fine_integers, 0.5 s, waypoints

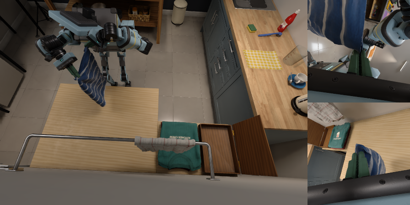R 670 -1 430, 62 52 -59, 33 -85 -40, 2. L 461 34 459, -7 -83 -55, -5 -55 84, 3. Base. Camera 1165 403 1131, -41 5 -91, 3 100 4
66967,-118,43002,-24047,-2065,-10144,241,46062,3386,45912,21483,-964,-506,265,0,0,0

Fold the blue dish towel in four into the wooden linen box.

66961,-318,45802,-23721,-2253,-10441,0,45862,3393,49112,20916,-958,-498,0,-27,6,1
